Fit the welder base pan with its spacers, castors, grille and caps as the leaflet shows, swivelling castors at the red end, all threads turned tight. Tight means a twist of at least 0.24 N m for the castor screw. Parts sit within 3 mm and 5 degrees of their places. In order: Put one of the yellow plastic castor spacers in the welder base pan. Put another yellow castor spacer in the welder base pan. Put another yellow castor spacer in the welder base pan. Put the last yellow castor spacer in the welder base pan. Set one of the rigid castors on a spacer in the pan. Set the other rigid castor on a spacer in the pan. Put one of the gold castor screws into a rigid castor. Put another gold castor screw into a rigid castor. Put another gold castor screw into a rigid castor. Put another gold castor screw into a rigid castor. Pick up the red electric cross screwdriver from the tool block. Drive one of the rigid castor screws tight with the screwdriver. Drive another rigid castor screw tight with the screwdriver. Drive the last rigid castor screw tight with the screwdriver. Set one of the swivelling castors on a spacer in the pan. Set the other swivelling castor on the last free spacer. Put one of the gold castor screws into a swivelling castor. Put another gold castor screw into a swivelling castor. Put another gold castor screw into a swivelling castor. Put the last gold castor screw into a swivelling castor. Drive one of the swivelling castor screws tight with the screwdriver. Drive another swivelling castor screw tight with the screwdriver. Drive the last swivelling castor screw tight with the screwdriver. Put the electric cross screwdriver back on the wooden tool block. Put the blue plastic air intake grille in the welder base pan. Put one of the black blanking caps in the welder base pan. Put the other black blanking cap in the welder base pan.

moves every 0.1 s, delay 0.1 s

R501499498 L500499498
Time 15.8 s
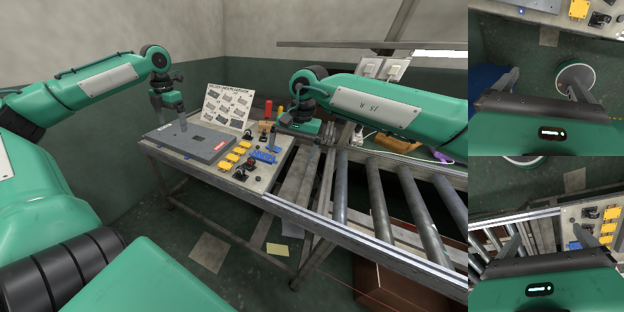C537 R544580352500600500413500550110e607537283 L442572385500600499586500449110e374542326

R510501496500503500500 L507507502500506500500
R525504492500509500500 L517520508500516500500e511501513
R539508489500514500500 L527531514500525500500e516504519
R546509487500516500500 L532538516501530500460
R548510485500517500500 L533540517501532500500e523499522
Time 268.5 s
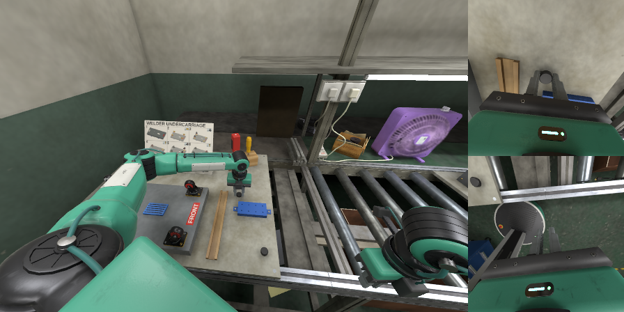C536 R579620282500600500600500501013e652560230 L505661382500600500600500491026e416594360

L468477489500500500500
L454483485e454480485
L447491483e452481480
L445496482e450482475
L445497482e450481471
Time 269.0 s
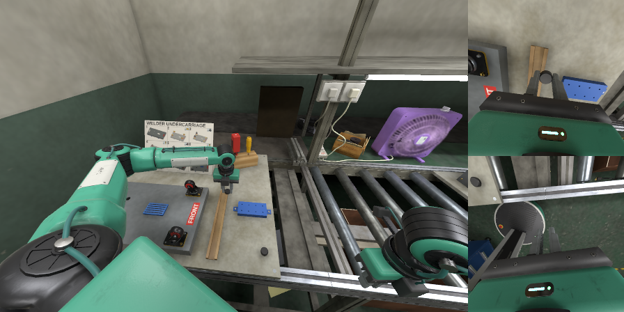C536 R579620282500600500600500501013e652560230 L488650376500600501600500491026e398586354

L445497482e453479468
L444497483e454477464
L443496485
L442496487
L442496491
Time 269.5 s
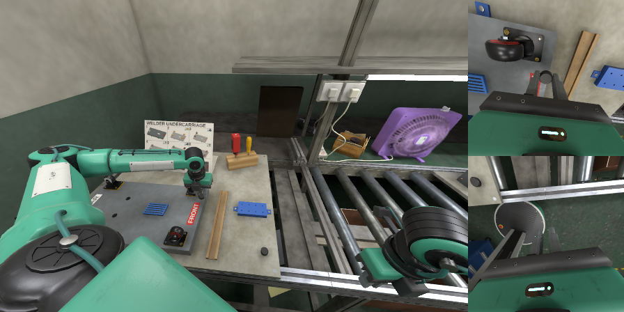C536 R580620282500600500600500501013e653560230 L462647367500600501600500491026e374575336

L442496494
L442496497
L441496500
L441497504e480475455
L441497507e484478458
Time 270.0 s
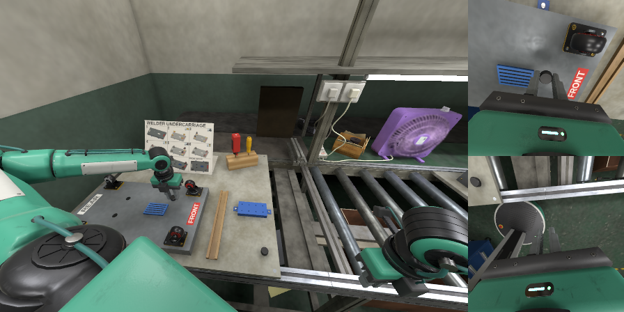C536 R580620282500600500600500501013e653560230 L429644362500600500600500491026e358560313

L442496510e488480462
L441496511e490482464
L442496511e492485467
L442496511e494486471
L441497512500500501500e495488474
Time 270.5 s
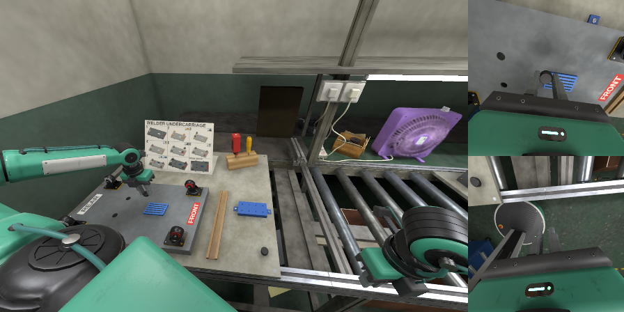C536 R580620282500600500600500501013e653560230 L402641366501600500600499491026e353552297

L444499512e496491478
L456510509
L471520507
L486518504
L495508503
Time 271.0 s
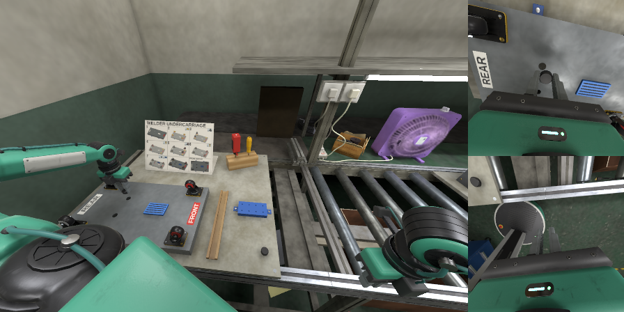C536 R580620282500600500600500501013e653560230 L375643370500600500600500491026e352551293

hold
hold
L499509501
L499516501
L500519501
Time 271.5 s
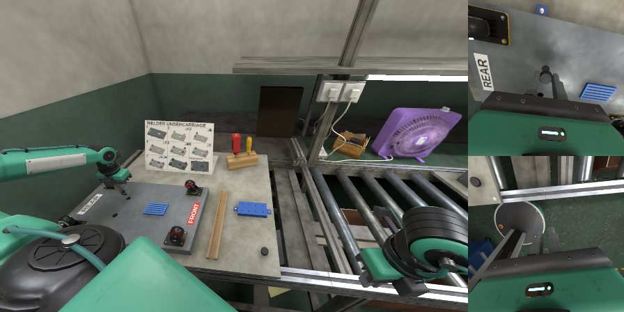C536 R580621282500600500600500501013e653560230 L374645370500600500600500491026e352551294

L500516501
L500510501
hold
hold
hold
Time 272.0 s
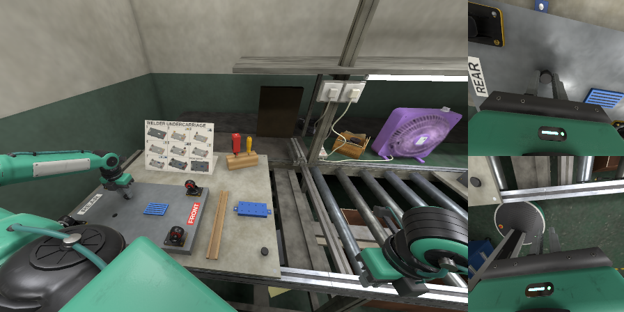C536 R580621282500600500600500501013e653560230 L374651370500600500600500491026e353552296

L499504502
L499506502
L499508501
L499508501
L499508501
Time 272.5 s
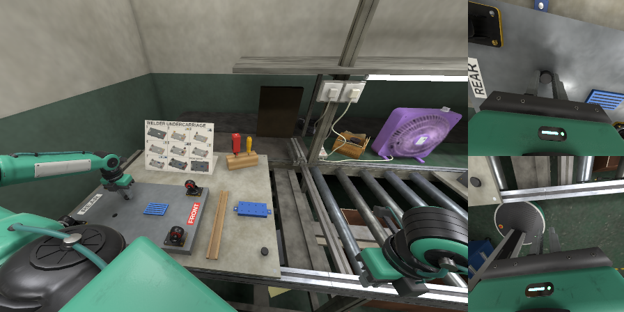C536 R580621282500600500600500501013e653560230 L374653370500600500600500491026e353552296

L500508502
L500508502
L499502502
hold
hold
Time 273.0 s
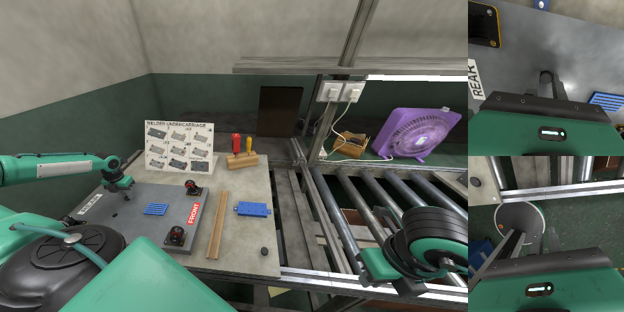C536 R580621282500600500600500501013e653560230 L374654370500600500600500491026e353552297

L500501501
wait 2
L500505501
L500508501
L500509501500500499500
hold
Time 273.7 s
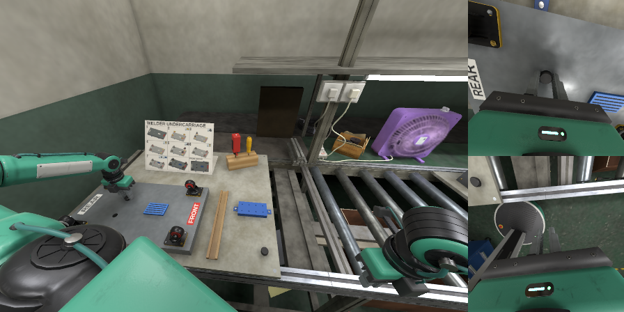C536 R580621282500600501600500501013e653560230 L373654370499600500600501491026e353552298

hold
L500505501
L500501501
L500500501
hold
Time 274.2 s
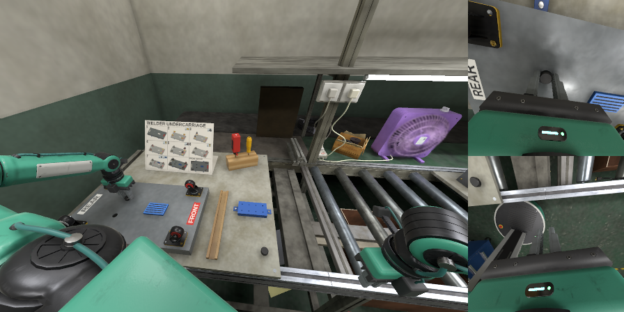C536 R580621282500600500600500501013e653561230 L373654370500600500600500491026e353552297

hold
hold
hold
L500502501500500500500
hold
hold
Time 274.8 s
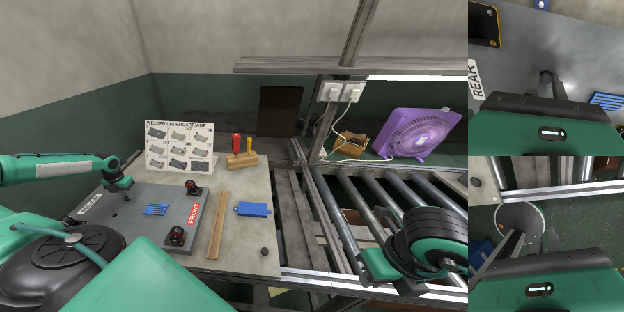C536 R580620282500600500600500501013e653560229 L374654370499600500600501491026e353552297

hold
L500502501500500500500
hold
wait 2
L499502501500500499512
hold
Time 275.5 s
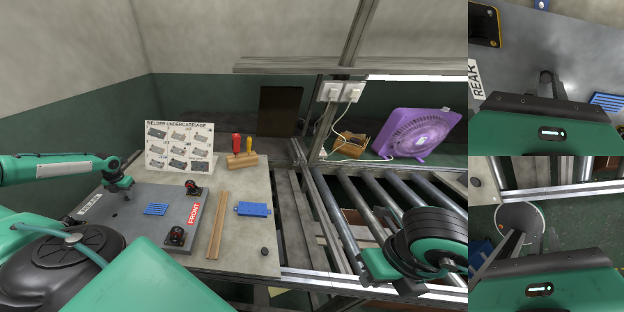C536 R580621282500600500600500501013e653560230 L374654370499600500600501491026e353552297

hold
hold
L500500502
L500489502499500499500
L503479500
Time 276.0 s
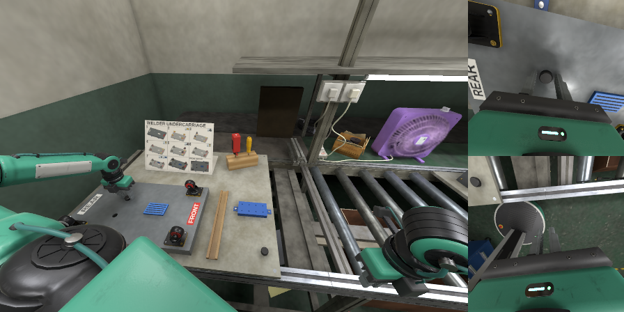C536 R580621282500600500600500501013e653560230 L374654370499600501600501491038e353552297

L517477494
L533482489
L545492486
L551501484500500500506e499497494
L554505483e500501500
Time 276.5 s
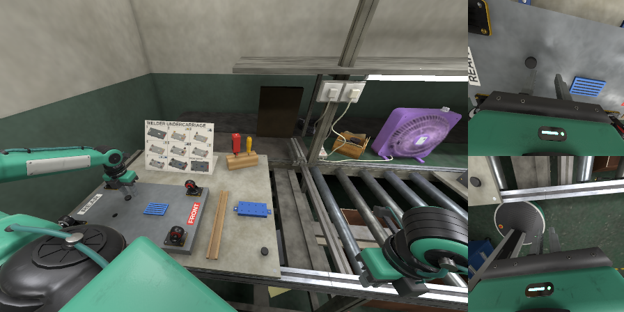C536 R580621282500600500600500501013e653560230 L385644366500600500600500491038e352549293

L553505483e500502503
L553505482e502503509
L553505482e503505513
L553505482e504509517
L553506482e506515521
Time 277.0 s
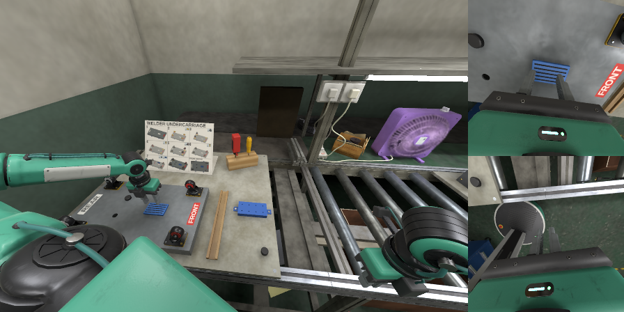C536 R580621282500600500600500501013e653561230 L414645356499600501600501491044e354552300

L553505482
L553505482499500499500
L553505482
L553506482
L554505482
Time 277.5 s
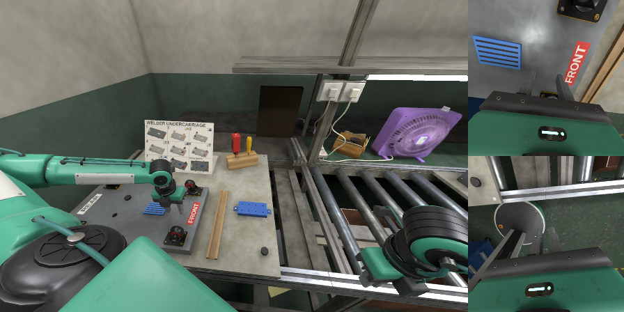C536 R580620282500600500600500501013e653560230 L441647346500600500600500491044e360562316

L553505482
L554505482e540532547
L553505481
L554504482
L554505481
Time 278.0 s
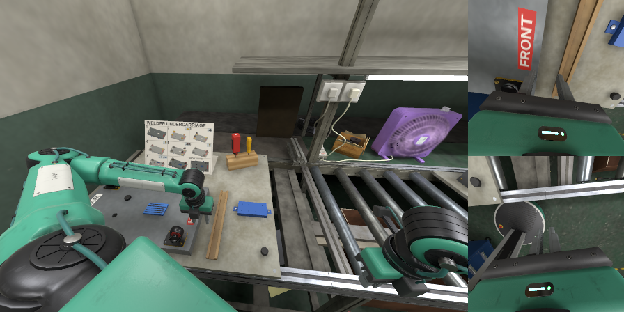C536 R580620282500600500600500501013e653560230 L469649336500600500600500491044e377579339

L554505482
L553505482
L553504482
L554504482e574525523
L554505481e576522518
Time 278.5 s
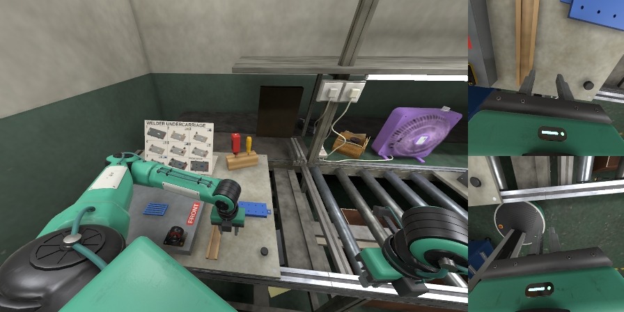C536 R579620282500600500600500501013e652560230 L497650326499600500600501491044e408596356

L552505482e575519512
L550505482e572518506
L544504485500499499500e563513502
L526503491e541508500
L509502498
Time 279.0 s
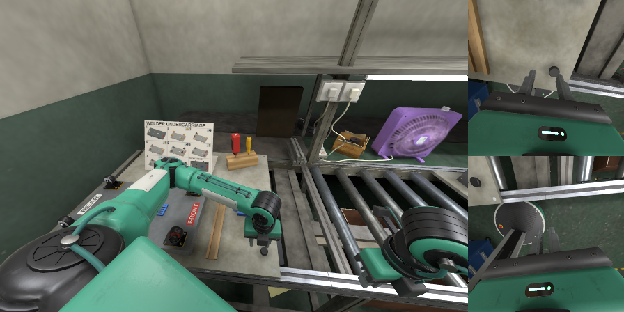C536 R579621282500600500600500501013e652560230 L523652317500600501600500491044e440605361

hold
hold
hold
L500503502
L501511502499501500500
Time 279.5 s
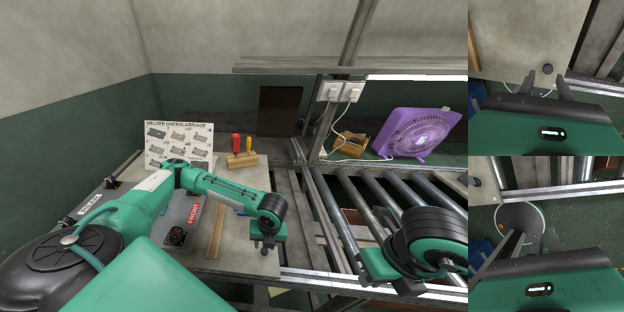C536 R579620282500600500600500501013e652560230 L526652316500600501600500492044e443605361

L503520502
L503526501
L501525500
L500516501
hold
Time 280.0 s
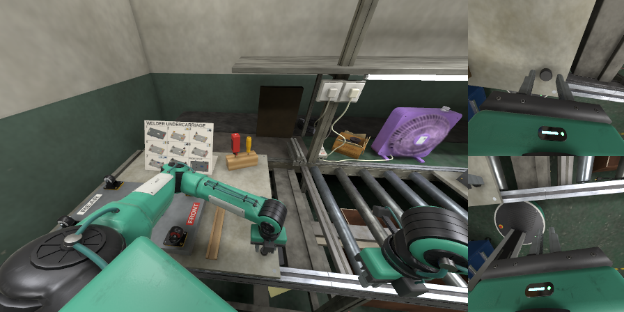C536 R579620282500600500600500501013e652560230 L527660316500600500600500491044e442609359

L500502501
L500502501500500500472
hold
hold
hold
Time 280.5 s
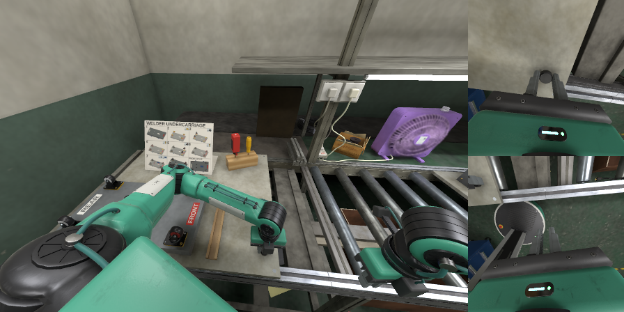C536 R579620282500600500600500501013e652560230 L527662316500600500600500491027e442610359

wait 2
L499491501
L497480502
L485474508
L471476515
L458484521e461479504
